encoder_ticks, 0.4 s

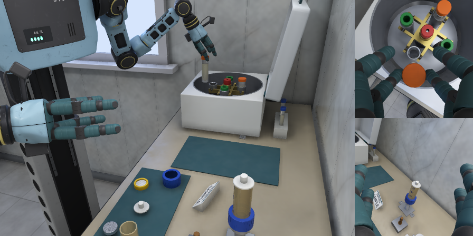R joints 60 71 -77 107 -5 30 149, 518 -131 401, 40 91 -10, 89 -36 29, 112, tips 19 -66 131, 19 66 131, -19 66 131, -19 -66 131. L joints -28 18 72 129 35 -102 102, 200 610 297, 27 39 -88, 82 -57 0, 46, tips 19 31 131, 19 -31 132, -19 -22 134, -19 23 134. Torso joints 837. Base. Camera 903 -361 602, -61 65 -45, 75 66 -5
2729,2855,1174,3267,1991,2386,3747,112,19,-66,131,19,66,131,-19,66,131,-19,-66,131,1733,2257,2870,3516,2450,893,3205,46,19,31,131,19,-31,132,-19,-22,134,-19,23,134,837,0,0,2048

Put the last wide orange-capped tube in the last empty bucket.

2729,2854,1174,3267,1991,2386,3747,112,19,-66,131,19,66,131,-19,66,131,-19,-66,131,1759,2313,2855,3448,2446,900,3206,46,19,31,131,19,-31,132,-19,-12,132,-19,12,132,837,0,0,2048
